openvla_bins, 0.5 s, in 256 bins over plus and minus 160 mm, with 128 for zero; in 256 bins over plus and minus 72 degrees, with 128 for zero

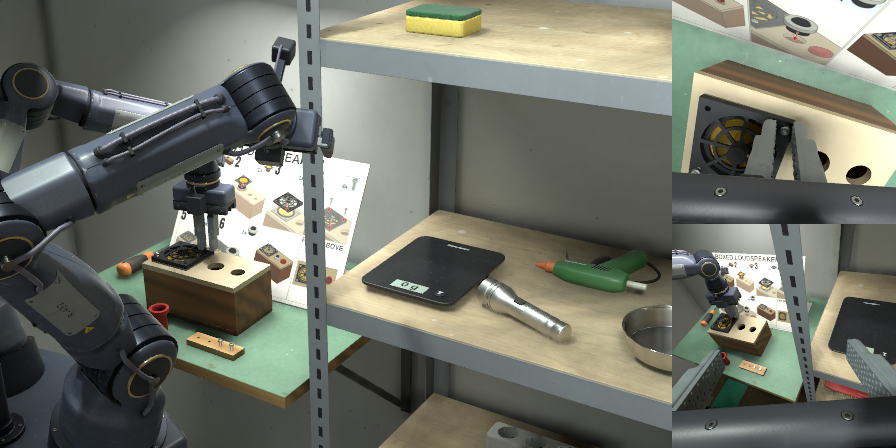R -70 -107 1275, 7 12 99, 99 12 -9, 110. L -249 38 1853, 2 92 39, 95 11 -30, 14. Base. Camera 876, -2 -92 -39

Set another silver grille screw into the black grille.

128 128 128 128 128 128 255 136 130 83 128 111 121 39 128 128 128
